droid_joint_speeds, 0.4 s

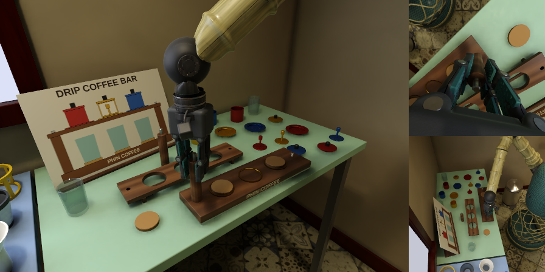R joints 142 1 46 107 145 51 120, 603 129 122, -2 0 -100, 84 54 -1, 23. Torso joints 459. Camera 210 367 433, 74 -50 -45, -58 -82 -3

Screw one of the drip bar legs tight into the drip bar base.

[0.17, -0.18, -0.19, 0.01, 0.37, -0.14, 1.25, 0.65, -0.001]
